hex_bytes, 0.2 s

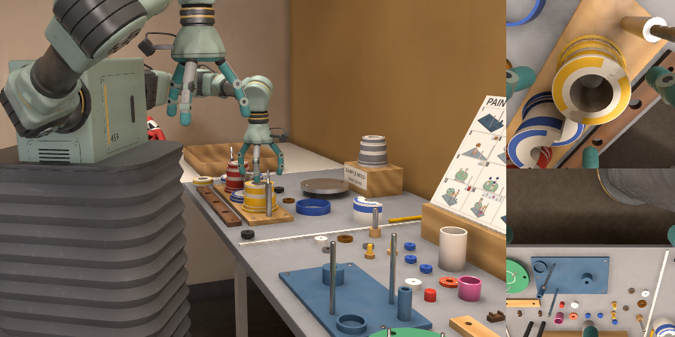R -95 103 962, 0 100 0, 22 0 98, 142, tips 0 -82 147, 71 41 147, -71 41 147. L 11 348 1552, 0 100 0, -13 0 -99, 108, tips 0 62 147, 54 -31 147, -54 -31 147. Base. Camera 473, 0 21 98, 100 2 0

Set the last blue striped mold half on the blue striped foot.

80080080080080080000080080080080080080080080080080B8046FA7FC7FE7E35E7800752801780851802883850801800800800
